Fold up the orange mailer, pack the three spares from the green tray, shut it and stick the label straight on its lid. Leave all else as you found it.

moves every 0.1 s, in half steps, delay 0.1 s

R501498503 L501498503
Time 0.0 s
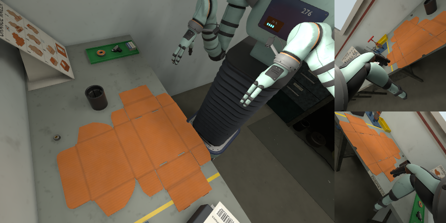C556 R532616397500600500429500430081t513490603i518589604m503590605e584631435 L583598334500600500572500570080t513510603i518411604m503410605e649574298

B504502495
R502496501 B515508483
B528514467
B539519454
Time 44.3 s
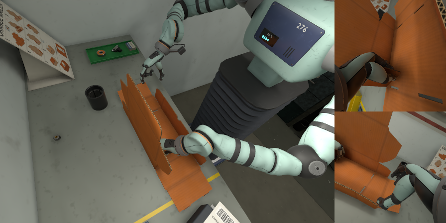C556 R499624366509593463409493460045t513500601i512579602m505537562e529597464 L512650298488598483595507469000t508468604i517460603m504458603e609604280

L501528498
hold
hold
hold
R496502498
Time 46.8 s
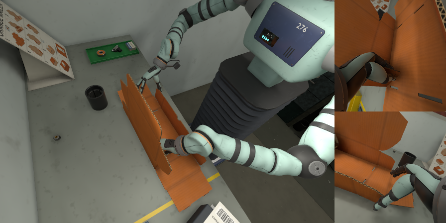C556 R497643365508589455407490464081t513490603i518588604m504590605e538608464 L512650298487598483595507469000t508468604i518460603m504458603e609604280

R452510475504518497500
R456500471512528497500t500499500
R466498469520538496500
R478500466528540493500
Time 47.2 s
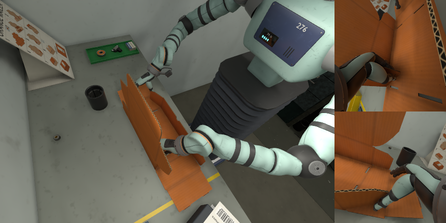C556 R489647361504590456403493477081t512489603i518588604m504590605e538612454 L512650298487598483595507469000t508468604i518460603m504458603e609604280

R493502459535538487500
R507504448539534483500t501501501
R519504440539528483500
R537500440532522493500t502500500
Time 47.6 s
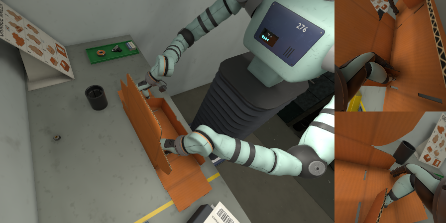C556 R487648353503597477400504505081t511490603i518588604m504590605e537615430 L512650298487598483595507469000t508468604i518460603m504458603e609604280

R550500446523518502500t503499500e525498413
R553500458515510505500
R549502470509504504500
R530502483505502503500t502498500
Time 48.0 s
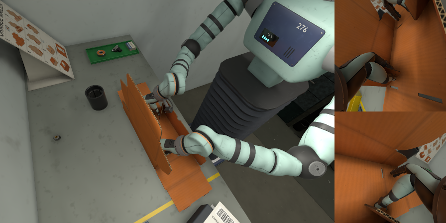C556 R497649342503600495402504518081t513491604i518588604m504590605e542615411 L512650298487598483595507469000t508468604i518460603m504458603e609604280

R509502495
Rt500498499 L500530500
R493500501498498499500
R467492513494496499500
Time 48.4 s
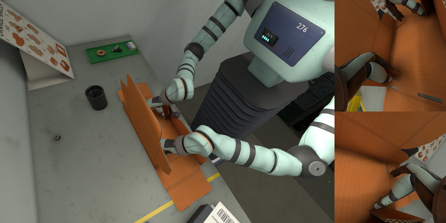C556 R502649340501600497402502519081t515490603i518588604m504590605e545616408 L512650298487598483595507469000t508468604i518460603m504458603e609604280

R441488528487492499500t499499500
R433486539484482497500t498499500
R440484549482470496500e453482591
R444486558480460495500t499501500e456478608
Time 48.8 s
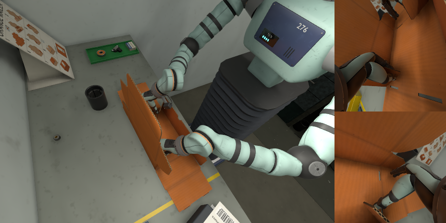C556 R492647345503599489401504511081t514488603i518588604m504590605e538614417 L512650298487598483595507469000t508468604i518460603m504458603e609604280

R450486560481454493500e464474609
R448488551478450494500
R445488532476450495500
R450490508476452500500
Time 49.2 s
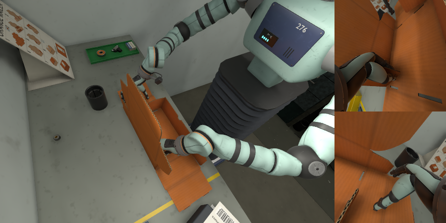C556 R481644357512597477403507477081t513490603i518588604m503590605e530609439 L512650298487598483595507469000t508468604i518460603m504458603e609604280

R461496484478454505500
R488500468482456509500
R516506461487456514500
R537510482492454516500
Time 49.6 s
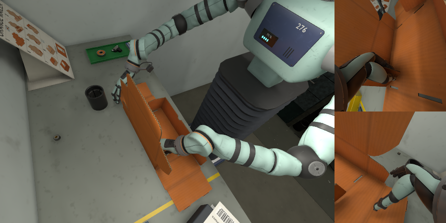C556 R474642356519593469415499447081t513490603i518588604m503590605e527604442 L512650298487598483595507469000t508468604i518460603m504458603e609604280

R547510509498454519500
R551516515504454520500
R553522505510454520500
R550520483519460520500
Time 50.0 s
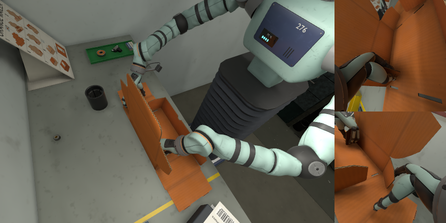C556 R485645355515595473443486419081t513489603i517589604m503590605e529605447 L512650298487598483595507469000t508468604i518460603m504458603e609604280

R546518462525470518500
R540516442522482515500
R536512427519494511500i505505499
R525506419517500506500i506509497 L504530497502502496500
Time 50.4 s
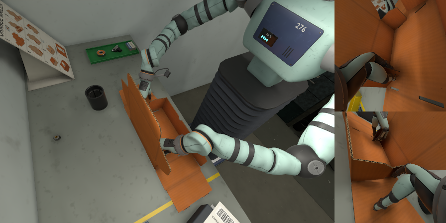C556 R494649350505599490464492407081t513490603i512582606m501587606e528605442 L511650298488598483595506469000t508467604i518460603m504458603e609604280

R509498425515502505500i505508497m503506499 L505530498
R500498453i502503499m503505499
Ri500501499
hold
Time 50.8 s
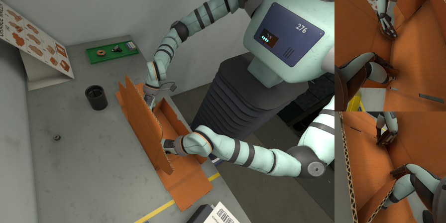C556 R497650336501600500463500407081t513490603i519589604m503590605e527605428 L512650297488598483595507469000t508466604i518458604m504457603e609604280

hold
hold
Ri500503499
hold
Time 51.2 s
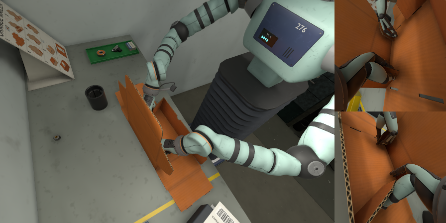C556 R497650336501600500463500407081t512490603i518586605m505590605e527605427 L512650298488598483595506469000t508466604i518458604m504457603e609604280

hold
Rm499501499
hold
Rm499500500
hold
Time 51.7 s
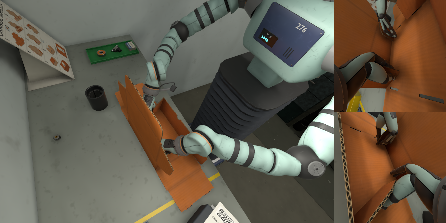C556 R497650336501600500463500407081t512490603i518588605m504591605e527605427 L512650298488598483595507469000t508466604i518458604m504457603e609604280

hold
Rm499500500
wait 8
Rm500500501
hold
Rm500499500
hold
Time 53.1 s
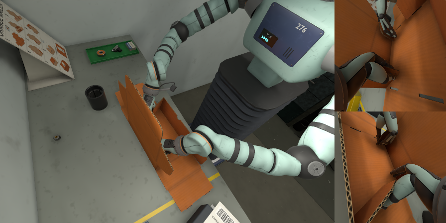C556 R497650336501600500463500407081t512490603i518588605m503590606e527605427 L512650298488598483595507469000t508466604i518458604m504457603e609604280

hold
hold
Rm500501500
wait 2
Rm500501500
R500498500
R500472509
R499434522500502500500m500501499
R496420531500506500500
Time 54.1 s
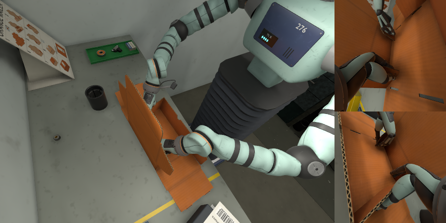C556 R497645338500600500463500407081t512490603i518588605m503589606e526604429 L512650298488598483595507469000t508466604i518458604m504457603e609604280

R495424535499510497500
R488438541497522496500
R480456548496536494500
R474470556494542493500
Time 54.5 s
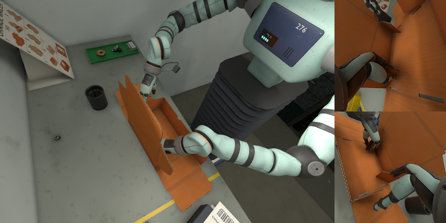C556 R495630346502600498450499413081t512490603i518588605m503590605e522599437 L512650298488598483595507469000t508466604i518458604m504457603e609604280

R471480562494544493500m500499500
R472494569496540494500
R478506576496532494500e520506560
R481514584496524494500m500500501e528506568
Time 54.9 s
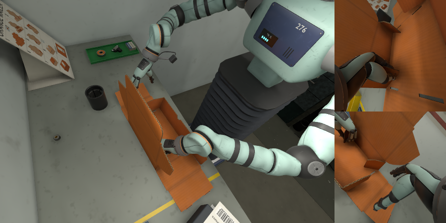C556 R490627361505600492426499433081t512490603i518588605m503590605e523598448 L512650298488598483595507469000t508466604i518458604m504457603e609604280

R481520588497518496500
R482524591499516497500
R483526589500514496500
R487516560500510496500
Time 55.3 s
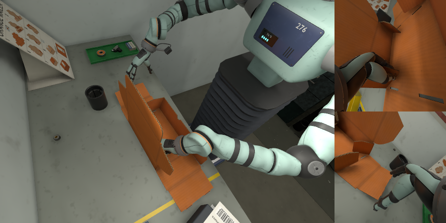C556 R486632381507599489417500444081t512490603i518588605m503590606e530598464 L512650298488598483595506469000t508466604i518458604m504457603e609604280

R493506523
hold
R499500497500500500500
R499498497
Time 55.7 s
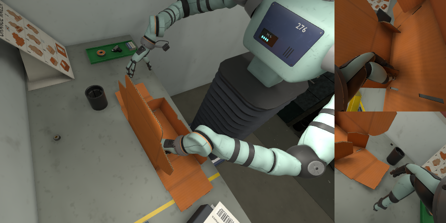C556 R485633387508599489415501447081t512490603i518588605m503590606e533597471 L512650298488598483595506469000t508466604i518458604m504457603e609604280

hold
hold
hold
R498500495
hold
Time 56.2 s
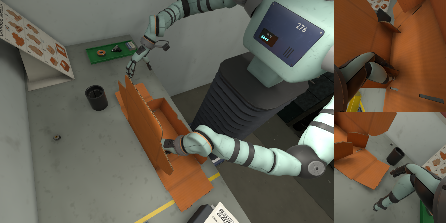C556 R485633387508599488415500447081t512490603i518588605m503590606e533597471 L512650298488598483595506469000t508466604i518458604m504457603e609604280

hold
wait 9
L504520500
L504512500
L503504499
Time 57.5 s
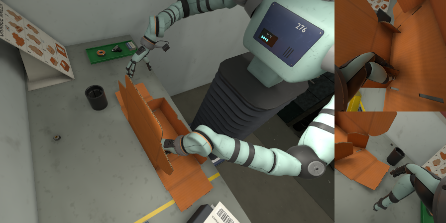C556 R485633386508599488415500447081t512490603i518588605m503590606e533597470 L512650298488598483595506469000t508466604i518458604m504457604e609604280

L504498500
L504498500
Li498523485m500513492
hold
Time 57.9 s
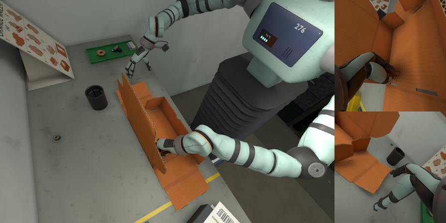C556 R484634386508599488415501447081t512490603i518588605m503590606e533597471 L512649298489598483595505469000t507465603i518459604m505455605e609604279

hold
L503510499
L503518499
L503522499
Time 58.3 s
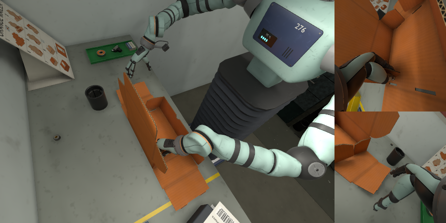C556 R485633386508599488415501447081t512490603i518588605m503590606e533597471 L512650298488598483595506468000t507466603i517459603m503455604e610604279

L504526497
L504528497m501513493
hold
hold
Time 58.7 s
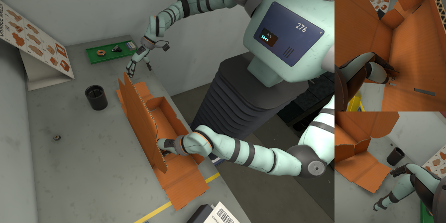C556 R485633387508599488415500447081t512490603i518588605m503590606e533597470 L512650298488598483595507469000t506465603i517459603m504455604e609604280

hold
hold
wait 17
R495528511486502491500
R492558523473504483500 L504528497
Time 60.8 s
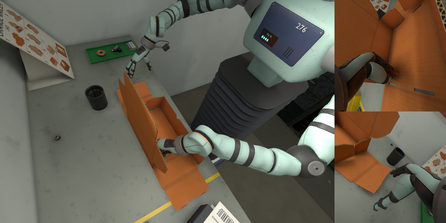C556 R485633387508599488415500447081t512490603i518588605m503590606e533597470 L512650298488598483595506469000t506465603i517459603m505455604e609604280

R489568528469506481500
R490564522468506483500 L501530498
R499546502472504485500
R507526486479502488500
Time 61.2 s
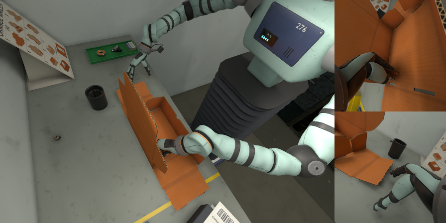C556 R484647391520592466414500450081t513490603i518588605m503590606e541602475 L512650298488598483595507469000t506465603i517459603m505456604e609604280

R508508477487500494500
R508496477
R510488478
R510486478
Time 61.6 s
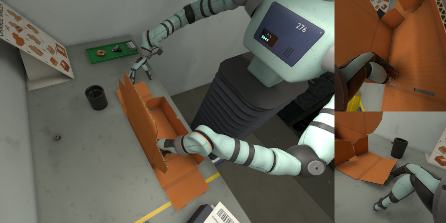C556 R486649387525587456413500450081t513490603i518588605m503590606e543605473 L512650298488598483595507469000t506465603i517459603m505456604e609604280

R511492472
R513500467
R517508464
R518512462i501501500
